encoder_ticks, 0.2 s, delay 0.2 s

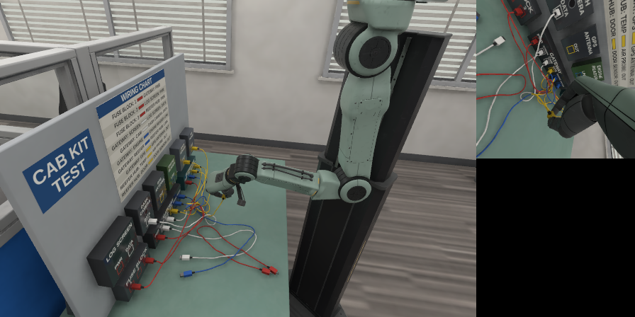R joints 42 -16 120 -33 -76 -1, 247 -318 154, -49 -24 -84, 59 -80 -11, 0, tips 20 43 148, 21 71 151, 8 55 75, -13 52 67. Torso joints 832. Base. Camera 741 291 816, -58 -62 -53, -75 66 4
2528,1861,3418,1678,1178,2035,0,20,43,148,21,71,151,8,55,75,-13,52,67,832,0,0,2048

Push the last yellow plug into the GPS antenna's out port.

2590,1848,3451,1832,1269,1804,0,26,79,131,29,33,131,8,54,74,-13,52,67,832,0,0,2048
